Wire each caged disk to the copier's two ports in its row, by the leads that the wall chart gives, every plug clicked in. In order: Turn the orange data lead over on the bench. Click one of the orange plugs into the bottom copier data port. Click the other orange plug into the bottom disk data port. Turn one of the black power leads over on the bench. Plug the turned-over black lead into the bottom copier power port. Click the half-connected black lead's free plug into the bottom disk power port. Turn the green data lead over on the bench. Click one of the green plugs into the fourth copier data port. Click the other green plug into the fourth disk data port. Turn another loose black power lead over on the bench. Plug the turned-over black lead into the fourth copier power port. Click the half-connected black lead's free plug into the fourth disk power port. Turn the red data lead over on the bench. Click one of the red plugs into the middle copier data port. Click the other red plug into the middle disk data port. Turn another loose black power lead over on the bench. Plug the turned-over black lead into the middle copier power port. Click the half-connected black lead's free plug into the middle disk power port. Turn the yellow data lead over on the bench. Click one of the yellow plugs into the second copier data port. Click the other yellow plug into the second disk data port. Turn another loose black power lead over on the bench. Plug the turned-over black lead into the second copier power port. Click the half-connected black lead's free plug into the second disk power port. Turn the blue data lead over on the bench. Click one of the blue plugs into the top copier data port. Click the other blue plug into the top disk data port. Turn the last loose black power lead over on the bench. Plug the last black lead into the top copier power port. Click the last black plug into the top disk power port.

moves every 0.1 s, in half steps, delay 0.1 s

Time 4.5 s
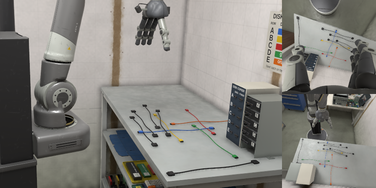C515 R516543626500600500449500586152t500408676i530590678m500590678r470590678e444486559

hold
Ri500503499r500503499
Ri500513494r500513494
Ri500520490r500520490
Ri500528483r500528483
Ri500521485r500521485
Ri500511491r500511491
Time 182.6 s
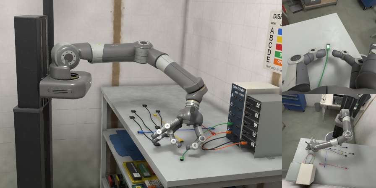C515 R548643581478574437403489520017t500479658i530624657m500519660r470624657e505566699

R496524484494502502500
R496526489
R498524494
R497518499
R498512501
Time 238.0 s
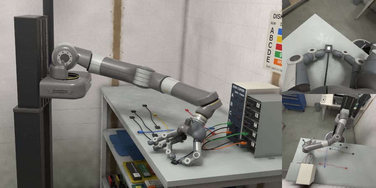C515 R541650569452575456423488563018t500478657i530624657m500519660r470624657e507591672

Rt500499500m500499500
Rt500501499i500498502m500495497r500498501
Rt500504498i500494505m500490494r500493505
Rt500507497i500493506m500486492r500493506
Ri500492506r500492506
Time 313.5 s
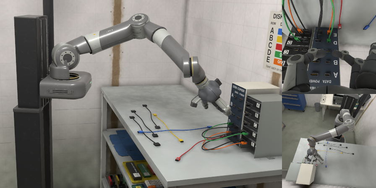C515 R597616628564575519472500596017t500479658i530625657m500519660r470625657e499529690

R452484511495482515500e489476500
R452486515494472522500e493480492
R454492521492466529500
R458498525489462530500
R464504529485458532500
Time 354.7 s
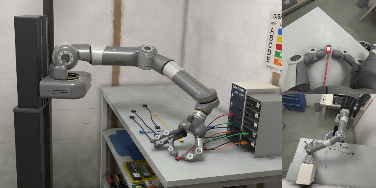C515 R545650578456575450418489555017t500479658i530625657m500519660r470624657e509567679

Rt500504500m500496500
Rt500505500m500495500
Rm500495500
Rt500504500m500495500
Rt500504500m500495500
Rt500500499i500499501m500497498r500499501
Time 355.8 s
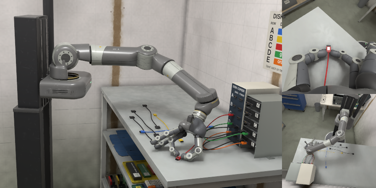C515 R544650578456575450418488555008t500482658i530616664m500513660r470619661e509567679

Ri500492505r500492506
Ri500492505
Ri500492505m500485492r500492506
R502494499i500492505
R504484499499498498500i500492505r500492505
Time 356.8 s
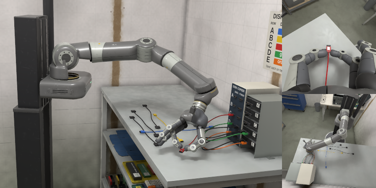C515 R548638577468579447409489539007t500483658i530596676m500513661r470602673e508554684

R525450492511452491500r500492504
R527450491512450493500
R529448492513448495500
R534448493511448496500
R536450494509448496500
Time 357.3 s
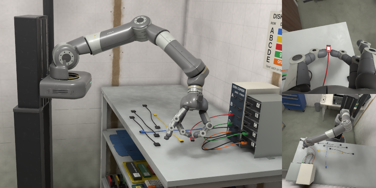C515 R557624575499586449401493491007t500483658i530595676m500513661r470595676e500528681

R542454496507448497500
R544456497504448499500
R546460501501448497500
R550462506503448497500
R551468509503448497500
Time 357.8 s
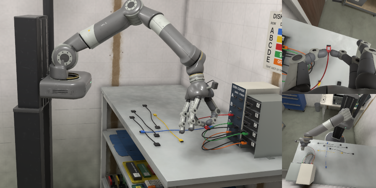C515 R570613575524588458418495443007t500483658i530595676m500513661r470594676e491511668

R554474511501448497500
R556480516501448497500
R556488521503448497500
R553496524502448495500
R550502527501448493500
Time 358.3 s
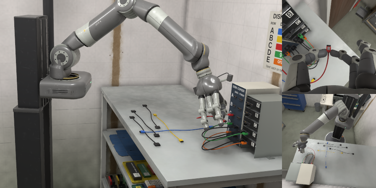C515 R586608580542587475455496411007t500483658i530595676m500513661r470594676e485505651

R546510533502448488500
R539516534500448485500
R534522531502448484500
R532524530504450483500
R530524527504454483500
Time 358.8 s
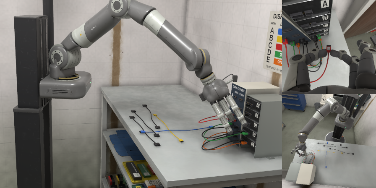C515 R597612590559581500503498400007t500483658i530595676m500513661r470594676e480509630

R529524525505460485500
R531524522506470489500
R533524519506480493500
R532520515
R529514512
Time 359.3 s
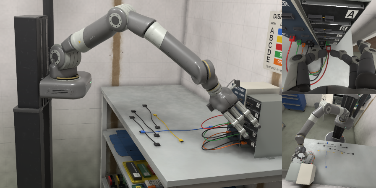C515 R606617595563576517527499404007t500483658i530595676m500513661r470594676e482520619

R521508509502500499500
R512506504
R507504501
hold
hold
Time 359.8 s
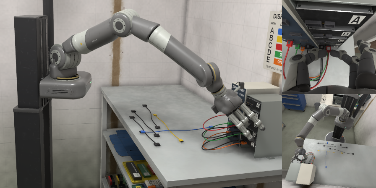C515 R610619597563575518527500404007t500483659i530595676m500513661r470594676e485523620

hold
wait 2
R503500501499500503500
R505498502500500504500
R506498504500500504500
R503500503500500504500
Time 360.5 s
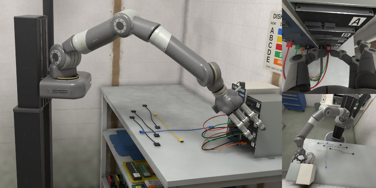C515 R610619597562576518527500404007t500483659i530595676m500513661r470594676e486524621

R503500501500500504500
hold
hold
hold
hold
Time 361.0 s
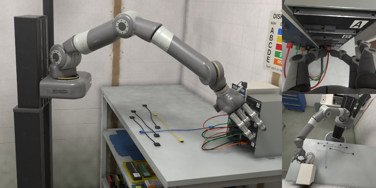C515 R611619597560578517527501404007t500483659i530595676m500513661r470594676e487525623

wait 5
R501498502
hold
R503500501
R504500500
R505500502
R503500503
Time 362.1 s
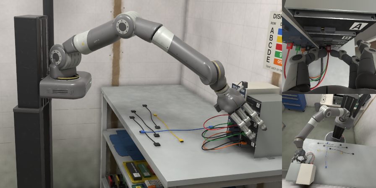C515 R612618597560578517527501404007t500483659i530595676m500513661r470594676e488525623

R503500503
R504500500
R504500500
R503500501
hold
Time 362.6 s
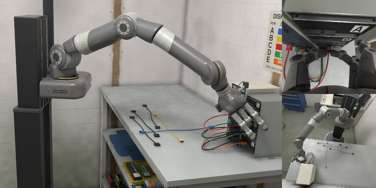C515 R613619598560578517527501404007t500483659i530595676m500513660r470594676e488526623

hold
Rt500505497m500493496
Rt500501500m500499500
Rt500498500m500501500
Rt500497500m500503500
Rt500497500
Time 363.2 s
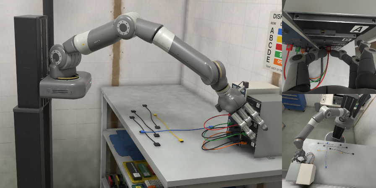C515 R613618598560578517527501404008t500482659i530595676m500513661r470594676e488526623

Rt500499500i500510495m500503500r500510495
Ri500519490r500519490
Rt500501499i500523486r500520488
R496500500502498499500r500516489
R488500498502498495500i500509492r500511491
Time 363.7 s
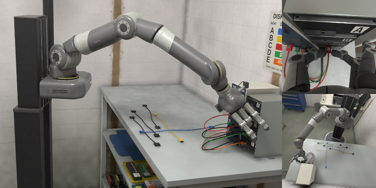C515 R613619598560578518527501404013t500481658i530615665m500517661r470613666e488526623

R483502494501500493500i500507494r500509493
R481502495501500491500i500506495r500506495
R487502499t500501499m500497498
R494502500501500497500t500506497i500497503m500489494r500498502
R501506502t500502499i500499500m500497498r500501499
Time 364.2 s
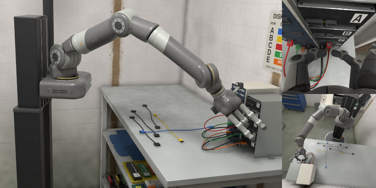C515 R609619597564574518528500404012t500481658i530625657m500516660r470623658e484523619

R502508499t500507497i500498502m500490495r500499500
R500508500t500500501i500503497m500503503r500503497
R500506500t500502500i500499500m500497500r500502498
R500504500t500499502i500501499m500506504r500503497
Ri500504496r500503497
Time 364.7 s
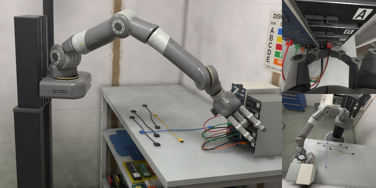C515 R609621597564574519528500404000t500486656i530620661m500509658r470620661e484524618

R503500501i500505496m500504502
R507498501t500499501i500505496r500503497
R510500503i500503497
R510500503i500501499r500503497
R510500504i500501499
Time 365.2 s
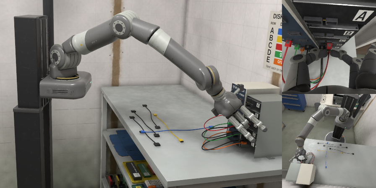C515 R610621597564574519528500404005t500485657i530624658m500513660r470617664e485525618

R513500506i500503497r500505496
Ri500503497
R512500504
Rr500505496
Rt500499503r500505496
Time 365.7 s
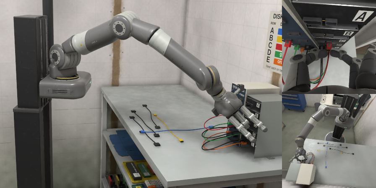C515 R611621597564574519528500404005t500484657i530623659m500513660r470620661e485526619

Rm500501501
R513500506
Rr500502498
hold
R516500507t500499503
R517500506
R518500508t500499504
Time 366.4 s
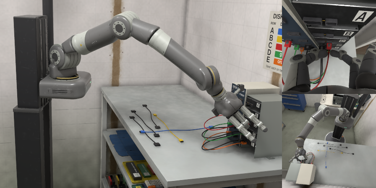C515 R611621598564574519528500404006t500484657i530623659m500513660r470623659e485526619

Rm500501501
R518500508
hold
Rt500499504
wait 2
R515500505
R510500504
R501500502t500498504
R494496500t500493504m500504500
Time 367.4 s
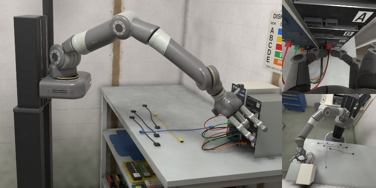C515 R611621598565574519528500404006t500485658i530623659m500514661r470623659e485525619

R488490498t500491503m500505500
R485482495t500493500m500504499
R488482496t500498497
R492488497
R497494499
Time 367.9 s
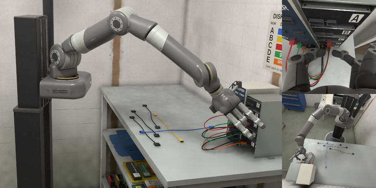C515 R608617597565574519528500404017t500478660i530623659m500518660r470623659e482521618

Rt500501499
hold
R501500502
R499498503t500496500m500504500
R493490499m500505500
R486480497t500496500
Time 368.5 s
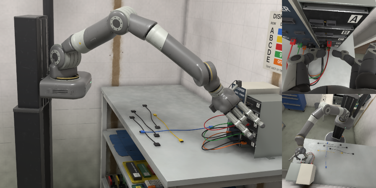C515 R607616597564574519528500404020t500477658i530623659m500520660r470623659e481520618

R475464497499504503500
R465452499497508508500
R455450507496516517500
R451456518496526523500
R447470528494534528500
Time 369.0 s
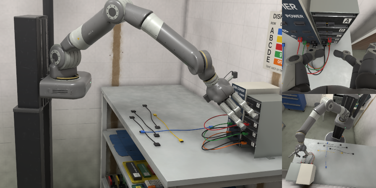C515 R598606597560579511518500402026t500475658i530623659m500523660r470623659e477505630

R441486535495538535500
R438502538497538536500
R436512539498540538500
R433518538501540539500
R434520540504540537500
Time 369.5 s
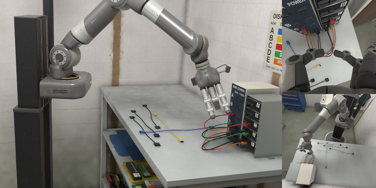C515 R580605606534594493482499402026t500474658i530623659m500524660r470623659e479498656

R432526540506540536500
R430528541508540536500
R432530540512540536500
R435532537514538535500
R435536533517538532500
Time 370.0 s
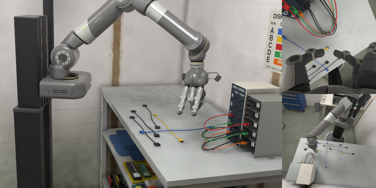C515 R561612617500600495447496415026t500474658i530623659m500524660r470623659e484502665

R436536534519540531500
R437536532523540530500
R442536528524540527500
R446538526526540526500
R448540525529540523500
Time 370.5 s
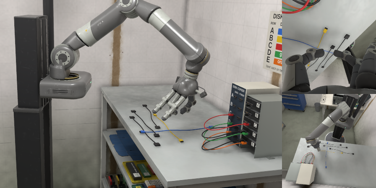C515 R545620625478596516423493437026t500474658i530623659m500524660r470623659e488506662

R451544522530538520500
R454544519529536518500
R458546519528534515500
R462548518523528510500
R467548515516520507500
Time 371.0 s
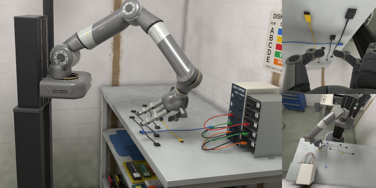C515 R531633633474582551406490468026t500474658i530623659m500524660r470623659e493516650

R473544513511514506500
R480532510508508503500
R487520505504506500500
hold
R498502501
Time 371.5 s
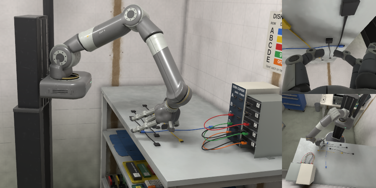C515 R525642636477576561403489478026t500474658i530623659m500524660r470623659e494520646

hold
hold
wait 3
R497510499
R495522498
R497530497
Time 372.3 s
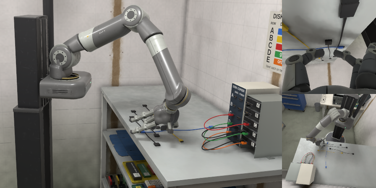C515 R525644636477576560403489478026t500474658i530623659m500524660r470623659e495520646

R497530499
R498526501
R500516500
R500508500
hold
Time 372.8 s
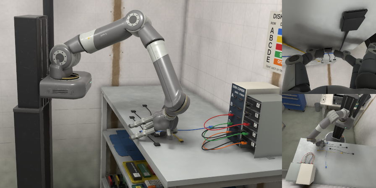C515 R524650635477576561403489477026t500474658i530623659m500524660r470623659e497525645

R500500500
Rt500506500i500502498m500496500r500502498
Rt500507500m500495500
Rm500495500
Rm500495500
Rt500498499m500499499
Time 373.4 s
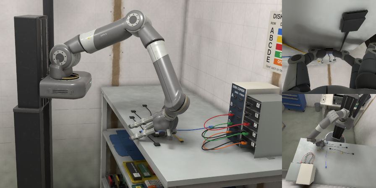C515 R524650635477576560403489478017t500480658i530622660m500520660r470622659e497525645

Rt500500498i500501499m500496497r500501499
Rt500502498i500496503m500494497r500496503
Ri500492506m500495498r500492506
Ri500492506r500492506
Rt500504499i500495503m500495498r500495504
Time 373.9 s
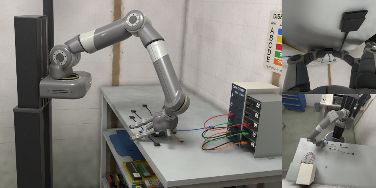C515 R524650635477576560403489478017t500479658i530612667m500519660r470612667e497525645

Ri500499501r500499501
R500498500m500494498
R500490500
R498476501495500498500i500501499r500499501
R499454503488500496500
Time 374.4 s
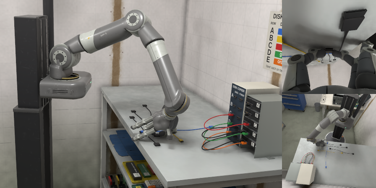C515 R524649635477577560403489478016t500479658i530608670m500519660r470609670e496522646

R500432504483500496500
R500414504478498494500
R498402505473498492500
R497396508468498491500
R497394508468498491500e414412565
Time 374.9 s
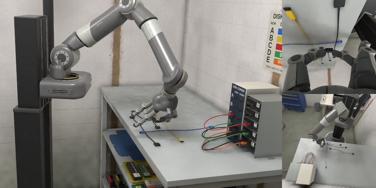C515 R524627636483589543403492479016t500479658i530604673m500519660r470608670e481499663

R499396507468498491500e408420555
R499396507468496491500
R499396509467496492500
R499394509467498492500
R499394507467498492500
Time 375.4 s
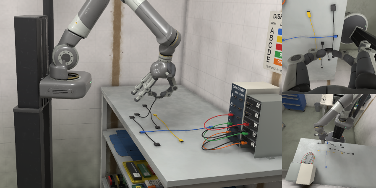C515 R524598638492599513402495479016t500479658i530604673m500519660r470608670e453480675

R497396508467498494500
R496400512467498494500
R496406521467498492500
R488422544467498492500
R479436567467498492500
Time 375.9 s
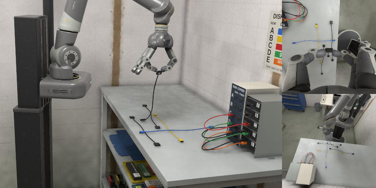C515 R523573640501599486402498479016t500479658i530604673m500519660r470608670e432473673

R477446581467498492500
R474454586468498491500
R476462585474500493500
R477468581481500497500
R482464568488500498500
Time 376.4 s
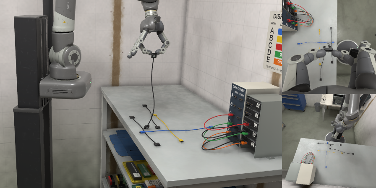C515 R516558663510590458403501477016t500479658i530604673m500518660r470608670e417471664

R485456554
R489448537
R493442526
R494442522
R495444519
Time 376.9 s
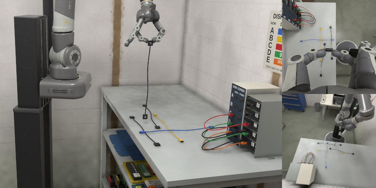C515 R512544675511588455403501477016t500479658i530604673m500518660r470608670e416471664

R497456514
R497474508
R499488503
hold
hold
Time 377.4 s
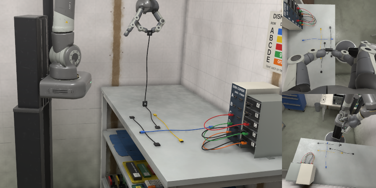C515 R511536677511588455403500477016t500479658i530604673m500518660r470608670e416471664

hold
hold
hold
hold
hold
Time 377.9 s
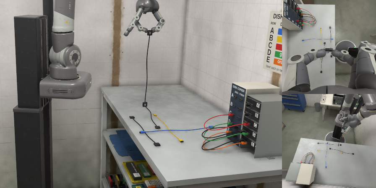C515 R511536677511588455403500477016t500479658i530604673m500518660r470608670e416471664

hold
hold
hold
hold
hold
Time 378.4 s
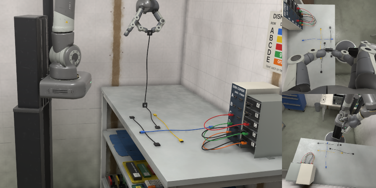C515 R511536677511588454403500477016t500479658i530604673m500518660r470608670e416471664

hold
hold
hold
hold
hold
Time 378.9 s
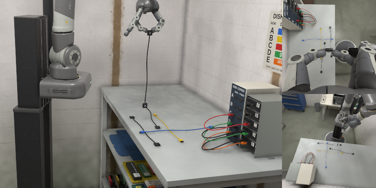C515 R511536677511588455403500477016t500479658i530604673m500518660r470608670e416471664

hold
hold
hold
hold
hold
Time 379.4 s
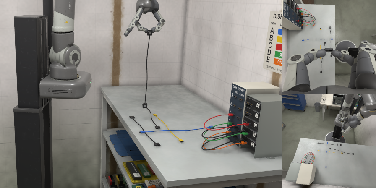C515 R511536677511588455403500477016t500479658i530604673m500518660r470608670e416471664

hold
hold
hold
hold
hold
